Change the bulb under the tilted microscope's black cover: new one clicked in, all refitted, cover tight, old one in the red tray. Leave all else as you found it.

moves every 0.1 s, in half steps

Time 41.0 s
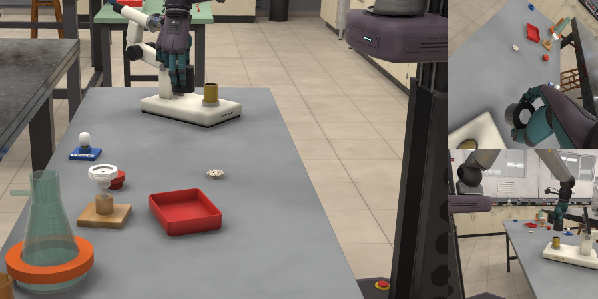C518 R476592668507596528478529407052t516513624i524580625m506579625r490542556l478541551e541481706

R487596482497570501500
R495596493497554501500
R501590498499532502500
R503580499
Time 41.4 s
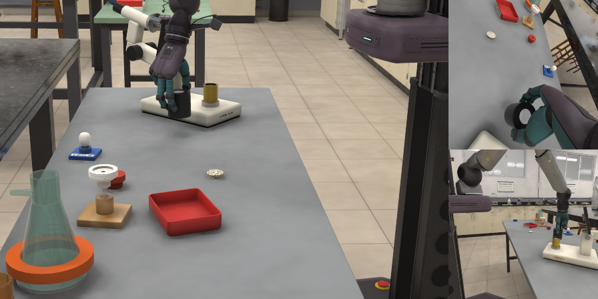C518 R474607666516596523448528419052t516513624i524580625m506579625r490542556l478541551e534486702

R503562499
R502544501
R502524501
hold
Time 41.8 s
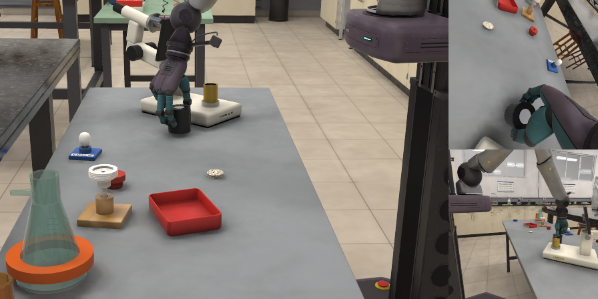C518 R474616666516596523446527420052t516513624i524580625m506579625r490542556l478541551e531492701

hold
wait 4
R501498498
R502498496
hold
